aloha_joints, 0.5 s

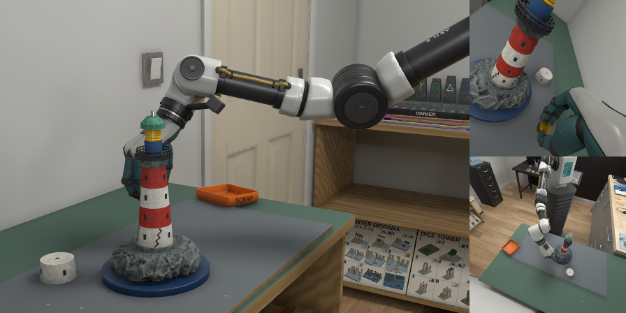R joints 46 27 54 43 -74 -41, 611 -431 957, 0 0 -100, 92 40 0, 17, tips 15 31 124, 23 62 125, 6 63 125, -10 43 56, -22 42 50. Torso joints 432. Base. Camera 764 618 1268, -28 -93 -22, -96 29 1
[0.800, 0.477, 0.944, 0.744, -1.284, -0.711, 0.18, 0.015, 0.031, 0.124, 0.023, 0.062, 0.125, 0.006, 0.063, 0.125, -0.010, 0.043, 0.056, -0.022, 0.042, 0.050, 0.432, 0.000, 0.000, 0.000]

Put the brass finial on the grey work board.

[0.768, 0.426, 0.771, 0.682, -1.041, -0.684, 0.02, 0.017, 0.051, 0.117, 0.022, 0.051, 0.121, 0.006, 0.054, 0.121, -0.011, 0.042, 0.056, -0.021, 0.041, 0.051, 0.432, 0.000, 0.000, 0.000]
